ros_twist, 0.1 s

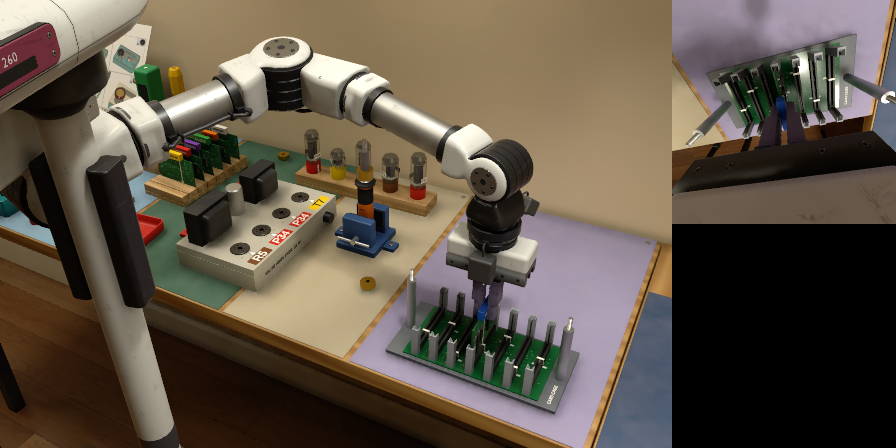R 390 -546 93, 0 0 -100, -25 -97 0, 9. Base. Camera -398 -576 751, 80 25 -55, 27 -96 -4

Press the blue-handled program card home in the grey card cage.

twist: {linear: {x: 0.000, y: 0.000, z: 0.000}, angular: {x: 0.00, y: 0.00, z: 0.00}}
gripper: {position: 0.024}
cmd_vel: {linear: {x: 0.000, y: 0.000}, angular: {z: 0.00}}
